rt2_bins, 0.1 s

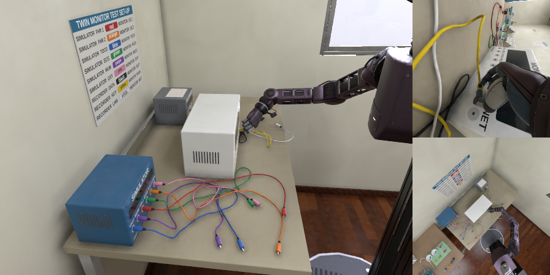R 562 -266 47, 73 12 -67, -18 98 -3, 2, tips 15 28 90, 15 49 92, 6 37 54, -8 34 49, -18 33 44. Base. Camera 316 855 666, 31 -81 -49, -94 -33 -4

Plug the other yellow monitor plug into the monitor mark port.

0 129 128 129 128 128 128 255 128 128 128 128 128 128 128 129 127 128 129 127 128 129 127 128 128 128
